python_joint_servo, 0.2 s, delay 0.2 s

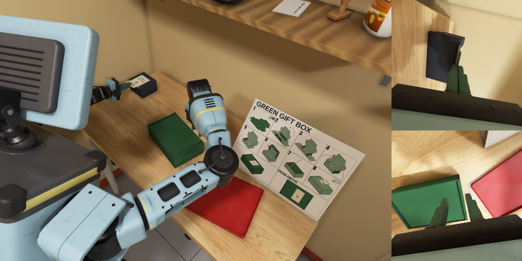R joints 114 34 -79 78 85 -98 70, 604 -224 154, 0 1 -100, -45 -89 -1, 36. L joints 83 35 -62 57 8 0 145, 800 297 82, 94 -30 -17, 16 -6 99, 0. Torso joints 386. Base. Camera -37 -542 902, 61 31 -72, 46 -89 0
right.servo_j([1.996, 0.589, -1.374, 1.357, 1.481, -1.703, 1.224])
right.gripper.move(0.036)
left.servo_j([1.457, 0.618, -1.083, 1.000, 0.136, 0.008, 2.527])
left.gripper.move(0.000)
torso.move(0.386)
base.move(0.000, 0.000, 0.000)

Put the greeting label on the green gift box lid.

right.servo_j([1.996, 0.589, -1.374, 1.358, 1.481, -1.704, 1.225])
left.servo_j([1.495, 0.658, -1.127, 1.062, 0.167, -0.033, 2.544])
